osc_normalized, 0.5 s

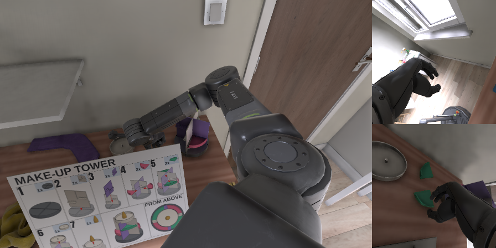R 416 -327 68, -18 3 -98, 52 -85 -12, 28, tips 15 25 124, 24 68 126, 6 68 125, -10 40 66, -21 39 60. L 481 393 453, -13 2 -99, 30 -95 -5, 21, tips 15 -29 125, 24 -65 125, 6 -65 125, -10 -40 66, -21 -39 59. Base. Head -52 45. Camera 45 -64 675, 43 -56 -71, -79 -61 1

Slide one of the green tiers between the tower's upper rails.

[0.006, 0.002, -0.093, -0.009, 0.010, 0.007, 0.42, 0.000, 0.000, 0.000, 0.000, 0.000, 0.000, 0.000, 0.000, 0.000, 0.000, 0.000, 0.000, 0.000, 0.000, 0.000, 0.000, 0.000, 0.000, 0.000, 0.000, 0.000, 0.55, 0.000, 0.000, 0.000, 0.000, 0.000, 0.000, 0.000, 0.000, 0.000, 0.000, 0.000, 0.000, 0.000, 0.000, 0.000, 0.000, 0.000, 0.000, 0.000, 0.000]
